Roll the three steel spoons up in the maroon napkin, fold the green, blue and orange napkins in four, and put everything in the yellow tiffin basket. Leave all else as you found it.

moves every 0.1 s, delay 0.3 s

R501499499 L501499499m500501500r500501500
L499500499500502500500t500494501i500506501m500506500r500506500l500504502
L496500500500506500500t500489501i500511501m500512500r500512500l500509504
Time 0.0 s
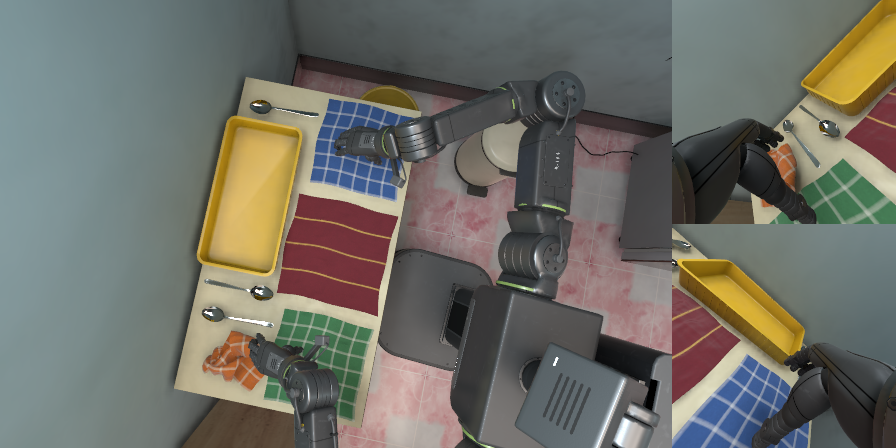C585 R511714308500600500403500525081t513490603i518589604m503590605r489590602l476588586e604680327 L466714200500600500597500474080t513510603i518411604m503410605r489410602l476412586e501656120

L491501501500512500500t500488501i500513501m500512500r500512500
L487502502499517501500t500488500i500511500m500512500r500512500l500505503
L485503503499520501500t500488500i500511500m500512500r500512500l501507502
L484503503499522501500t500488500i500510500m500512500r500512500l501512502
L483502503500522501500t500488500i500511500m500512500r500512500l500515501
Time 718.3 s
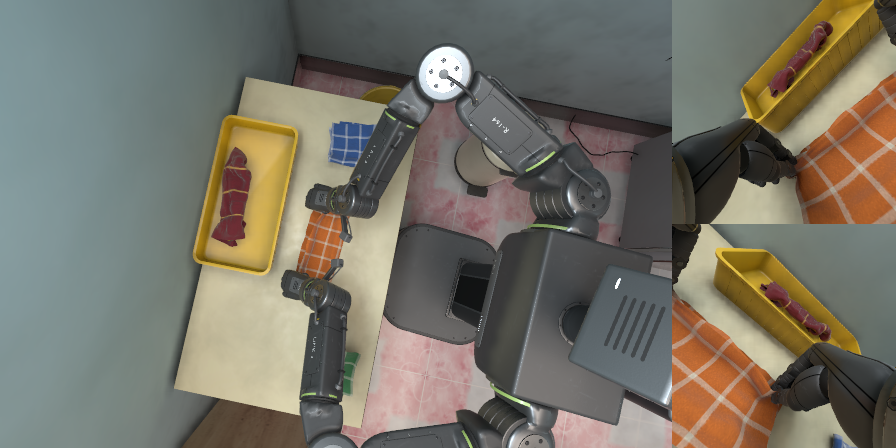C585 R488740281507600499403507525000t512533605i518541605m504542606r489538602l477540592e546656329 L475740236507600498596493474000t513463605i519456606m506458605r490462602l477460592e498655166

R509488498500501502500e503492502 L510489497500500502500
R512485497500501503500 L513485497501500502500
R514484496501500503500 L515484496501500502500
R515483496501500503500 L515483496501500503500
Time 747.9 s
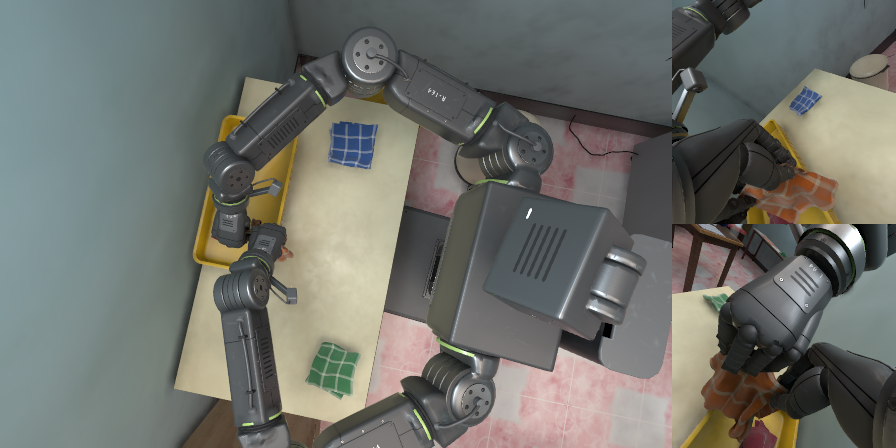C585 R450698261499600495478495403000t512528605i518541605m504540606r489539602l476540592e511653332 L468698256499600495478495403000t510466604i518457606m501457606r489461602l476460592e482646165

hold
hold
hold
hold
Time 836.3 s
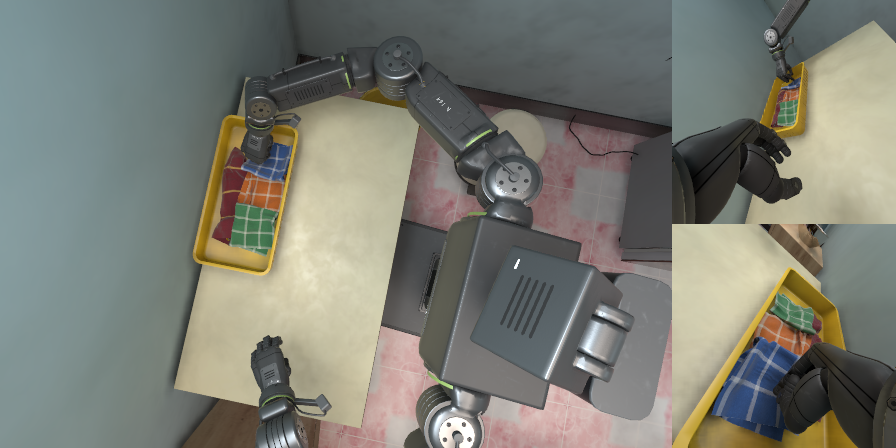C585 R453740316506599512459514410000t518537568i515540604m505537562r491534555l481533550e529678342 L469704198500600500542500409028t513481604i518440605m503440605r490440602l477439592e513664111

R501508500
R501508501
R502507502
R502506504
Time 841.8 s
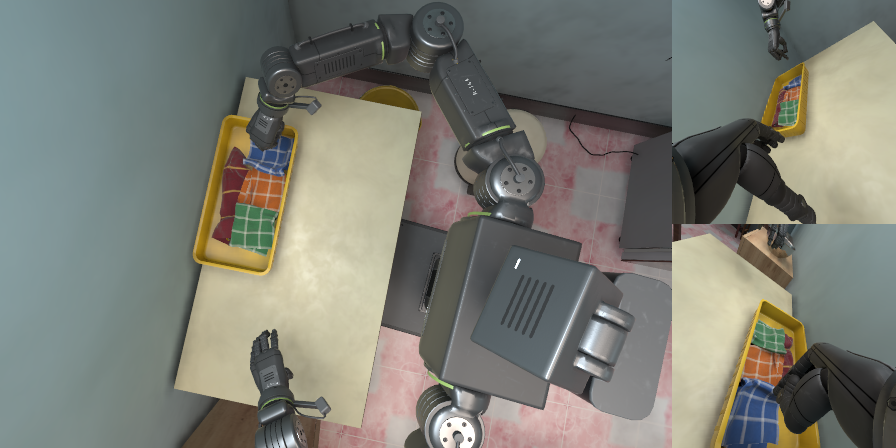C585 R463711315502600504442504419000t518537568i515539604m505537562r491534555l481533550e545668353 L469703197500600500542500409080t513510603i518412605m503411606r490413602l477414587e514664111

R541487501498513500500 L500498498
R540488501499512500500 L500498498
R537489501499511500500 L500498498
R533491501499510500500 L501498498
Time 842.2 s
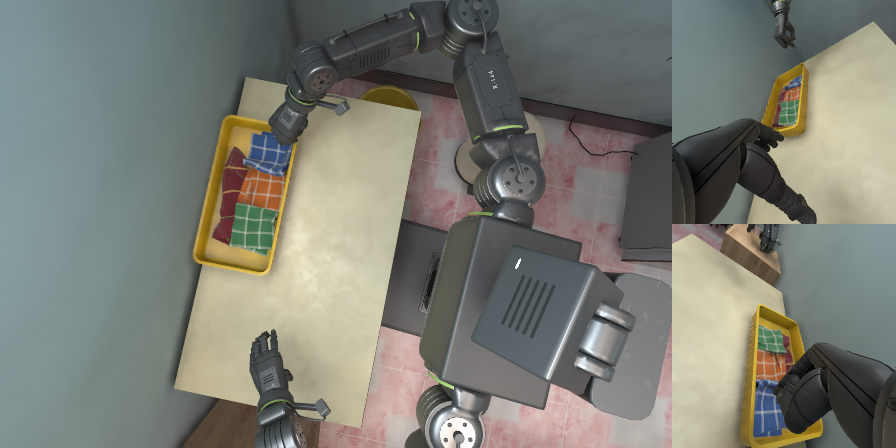C585 R476706316501600502431502428000t518537568i515539604m505537562r491534555l481533550e560665357 L469702197500600500542500409080t513511603i518411604m503411605r489410602l477414587e514664111

R526492501499508500500 L501498498
R520494501500506500500
R512496500500504500500 L500499499
R506498500500502500500
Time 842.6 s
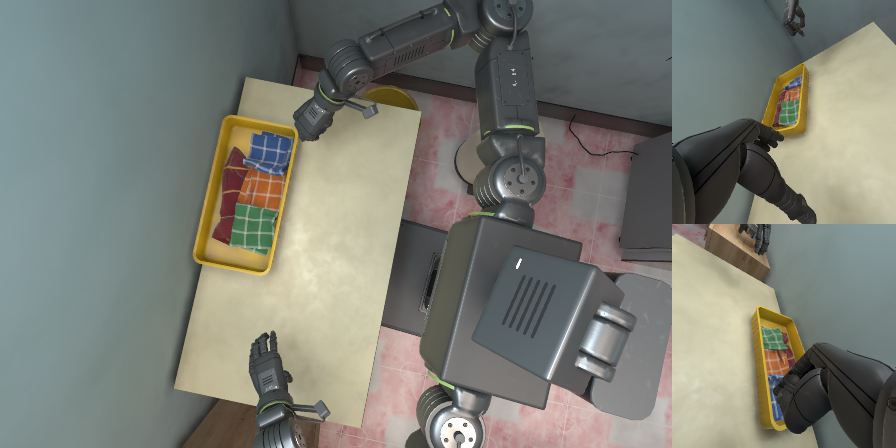C585 R488703316500600500422500438000t518537568i515539604m505537562r491534555l481533550e573664359 L469701196500600500542500409080t513511603i518411604m503411605r490410602l477414587e515663111

hold
hold
hold
hold
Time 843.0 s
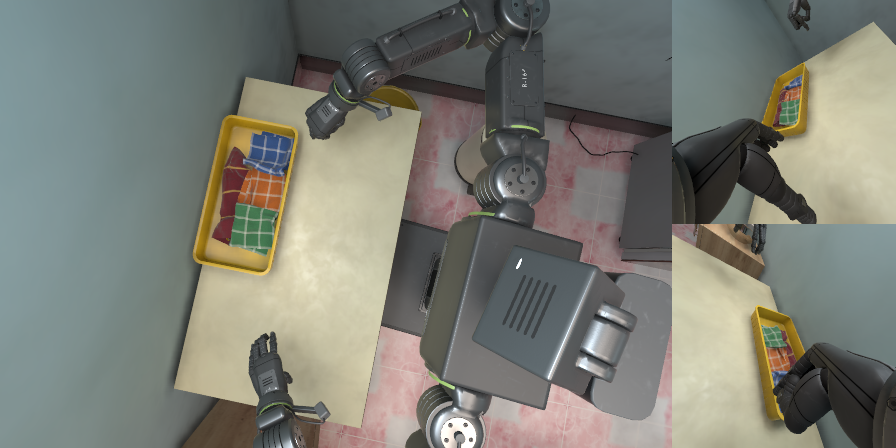C585 R493701316500600500418500442000t518537568i515539604m505537562r491534555l481533550e579664359 L469701196500600500542500409080t513511603i518411604m503411605r490410602l477414587e515663111

Rt500501505i499509502m500500503r500500501
Rt498494522i498523504m499501517r500499511l501499504
Rt496475535i500539502m498524537r499510534l500500522
Rt496455528i503538499m499546537r498536544l497521539
Ri503526497m499544523r498556532l494550532
Rt499476501i502517496m500528506r499542513l495553512
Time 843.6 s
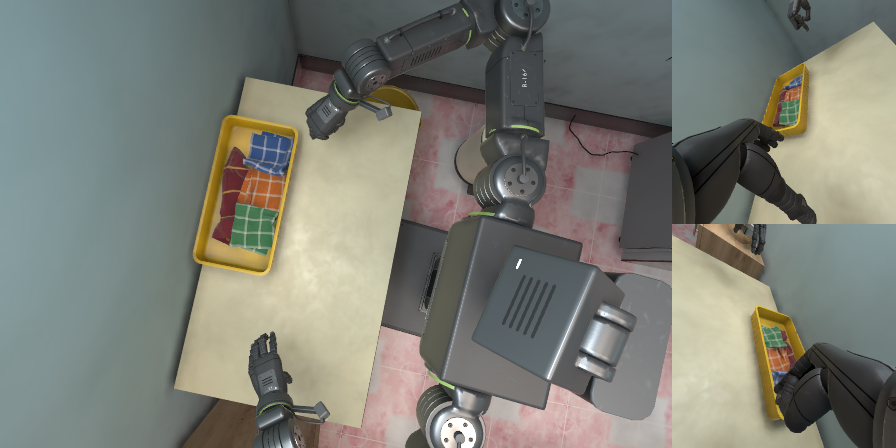C585 R493701316500600500418500442000t517537575i514547606m505536568r491533559l481532551e579664359 L469701196500600500542500409080t513511603i518411604m503411605r490410602l477414587e515663111

Ri502510497m500515500r500523500l498533496
Rt499495499r500509498l500512495
Rr500505499l500505497
hold
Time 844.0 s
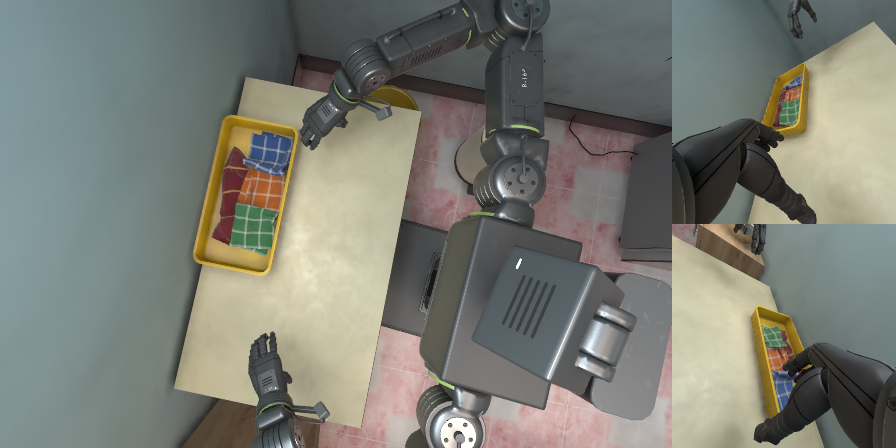C585 R493701316500600500418500442076t513494604i516583606m503582606r489582604l476575592e579664359 L469701196500600500542500409080t513511603i518411604m503411605r490410602l477414587e515663111

hold
Rl500502499
hold
hold
hold
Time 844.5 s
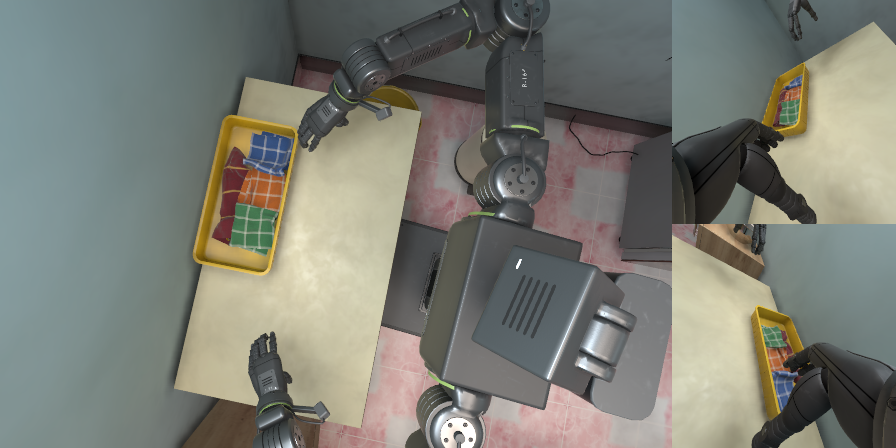C585 R493701316500600500418500442081t512489603i517585605m503590605r489590602l476586587e579664359 L469701196500600500542500409080t513511603i518411604m503411605r490410602l477414587e515663111

hold
hold
hold
hold
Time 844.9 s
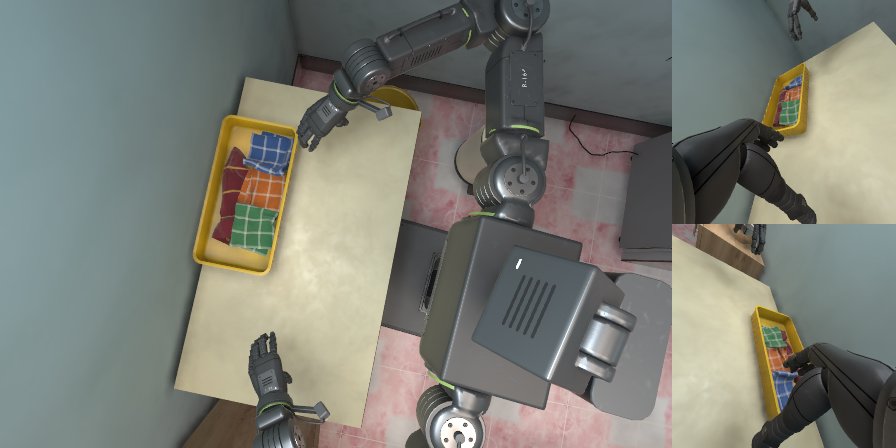C585 R493701316500600500418500442081t512489603i517585605m503590605r489590602l476588586e579664359 L469701196500600500542500409080t513511603i518411604m503411605r490410602l477414587e515663111

hold
hold
hold
hold
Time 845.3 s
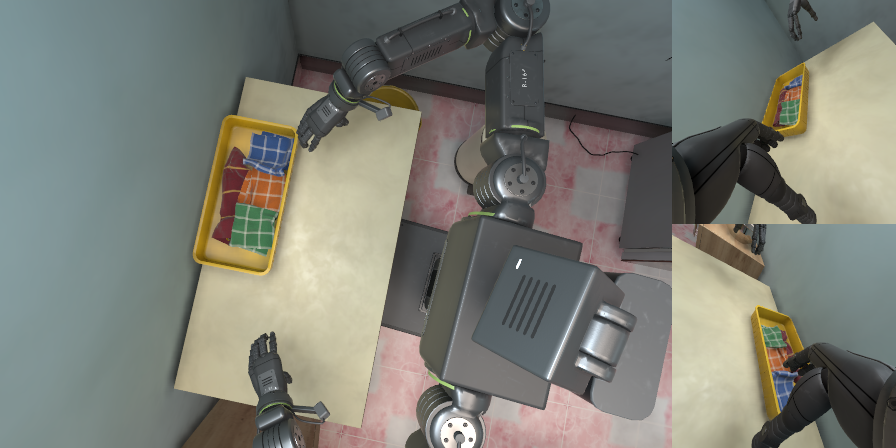C585 R493701316500600500418500442081t512489603i517586605m503590605r489590602l476588586e579664359 L469701196500600500542500409080t513511603i518411604m503411605r490410602l477414587e515663111

hold
hold
hold
hold
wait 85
done
